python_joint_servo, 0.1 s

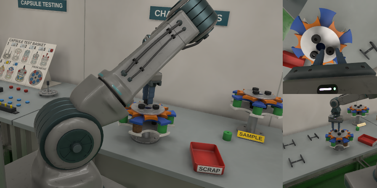R joints 30 50 66 94 -48 68 -99, 588 112 158, 1 2 -100, 55 83 2, 36. Torso joints 550. Base. Camera -242 -331 476, 83 47 -30, 52 -85 8
arm.servo_j([0.519, 0.869, 1.149, 1.643, -0.838, 1.187, -1.734])
arm.gripper.move(0.036)
torso.move(0.550)
base.move(0.000, 0.000, 0.000)

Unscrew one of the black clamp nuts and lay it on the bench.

arm.servo_j([0.473, 0.808, 1.045, 1.642, -0.747, 1.134, -1.260])
